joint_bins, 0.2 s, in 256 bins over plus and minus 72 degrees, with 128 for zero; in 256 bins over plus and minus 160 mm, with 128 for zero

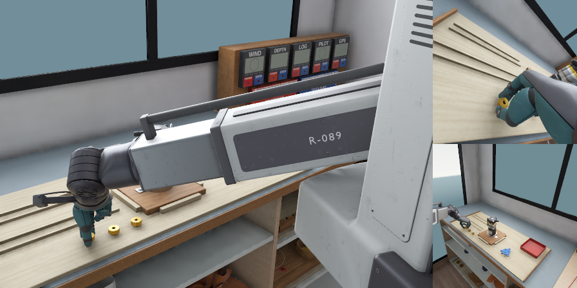R joints -62 73 119 -39 -61 80, 433 514 29, 1 -1 -100, 100 -4 1, 17, tips 16 31 122, 23 61 123, 6 63 123, -8 29 64, -17 31 56. Torso joints 710. Base. Camera -399 533 572, 87 -31 -38, -32 -95 3

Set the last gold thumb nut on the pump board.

128 127 129 128 128 129 5 127 126 128 128 129 128 128 129 128 128 128 128 128 128 128 128 128 128 128
